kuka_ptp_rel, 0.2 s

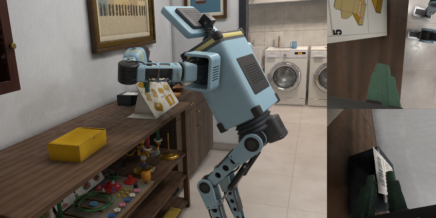R joints 113 34 -118 65 -135 -33 144, 721 -142 881, 56 82 -16, 20 5 98, 16. L joints 124 53 -80 123 103 -93 -20, 413 197 982, -2 -13 -99, -100 3 1, 0. Torso joints 377. Base. Camera -691 1705 1344, 54 -81 -25, -84 -54 -5

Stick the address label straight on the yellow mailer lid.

R: PTP_REL {A1 0.00, A2 -0.07, A3 0.00, A4 -0.06, A5 -0.01, A6 0.04, A7 0.03}
L: PTP_REL {A1 -0.04, A2 0.08, A3 0.00, A4 -0.04, A5 -0.01, A6 0.02, A7 -0.12}
